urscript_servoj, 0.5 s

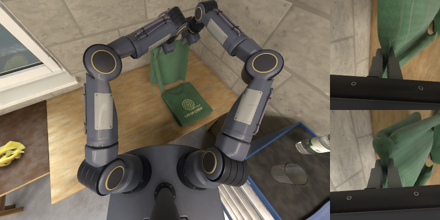R joints 12 54 53 51 -56 64 -93, 721 -136 1167, 49 26 -83, -74 -38 -56, 8. L joints -21 58 33 51 -75 83 -13, 655 -9 1165, 50 26 -83, -74 -38 -56, 7. Torso joints 589. Base. Head -2 61. Camera 41 -7 1584, 48 -2 -88, -4 -100 0
servoj([0.2061, 0.9357, 0.9180, 0.8904, -0.9810, 1.1220, -1.6159]) # right
rq_move(237) # right
servoj([-0.3606, 1.0205, 0.5806, 0.8819, -1.3161, 1.4564, -0.2351]) # left
rq_move(239) # left
set_torso([0.589])
set_base([0.000, 0.000, 0.0000])
set_head([-0.0425, 1.0636])

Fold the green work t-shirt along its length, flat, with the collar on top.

servoj([0.2055, 0.9371, 0.9174, 0.8886, -0.9815, 1.1217, -1.6161]) # right
rq_move(242) # right
servoj([-0.3609, 1.0219, 0.5804, 0.8796, -1.3169, 1.4556, -0.2367]) # left
rq_move(244) # left
set_base([0.004, -0.012, -0.0424])
set_head([-0.0440, 1.0632])
